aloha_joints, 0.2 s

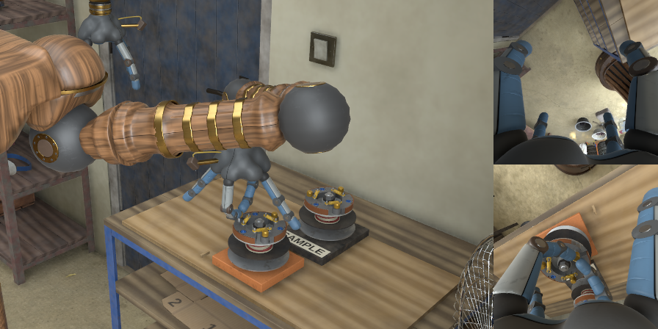R joints 83 104 -98 137 93 -74 48, 454 -383 145, 0 0 -100, 100 7 0, 8, tips 0 -13 163, 138 0 164, 0 14 163, -138 0 165. L joints 45 101 -79 102 -77 98 -30, 665 187 312, 0 0 -100, 0 -100 0, 195, tips 0 110 179, 110 0 179, 0 -110 179, -110 0 179. Torso joints 300. Camera -689 -1043 900, 79 44 -43, 50 -87 2
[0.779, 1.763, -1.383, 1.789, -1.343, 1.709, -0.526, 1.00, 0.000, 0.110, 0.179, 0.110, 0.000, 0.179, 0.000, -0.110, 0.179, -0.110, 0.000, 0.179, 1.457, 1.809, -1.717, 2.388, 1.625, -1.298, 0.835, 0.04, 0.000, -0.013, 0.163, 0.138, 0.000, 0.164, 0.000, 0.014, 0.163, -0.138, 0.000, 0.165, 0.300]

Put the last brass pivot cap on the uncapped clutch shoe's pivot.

[0.778, 1.763, -1.383, 1.788, -1.343, 1.709, -0.527, 1.00, 0.000, 0.110, 0.179, 0.110, 0.000, 0.179, 0.000, -0.110, 0.179, -0.110, 0.000, 0.179, 1.451, 1.802, -1.727, 2.390, 1.612, -1.295, 0.844, 0.00, 0.000, -0.010, 0.161, 0.141, 0.000, 0.162, 0.000, 0.008, 0.159, -0.141, 0.000, 0.162, 0.300]
